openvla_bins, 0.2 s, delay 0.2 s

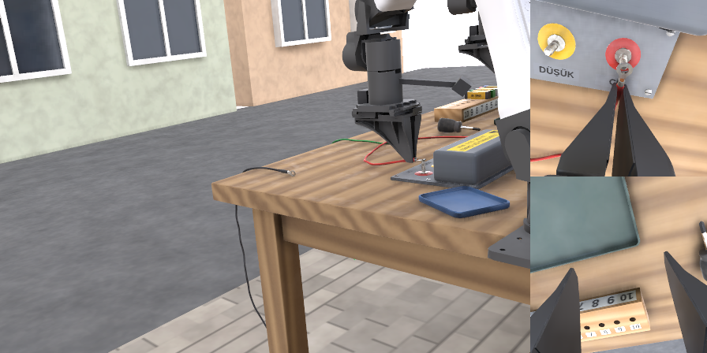R 558 -236 1225, 13 96 23, -77 25 -59, 75. L 247 -36 919, 11 96 25, -71 25 -66, 5. Camera 252, -11 -96 -24

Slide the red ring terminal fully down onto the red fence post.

128 128 128 128 128 128 255 126 126 127 137 123 137 0
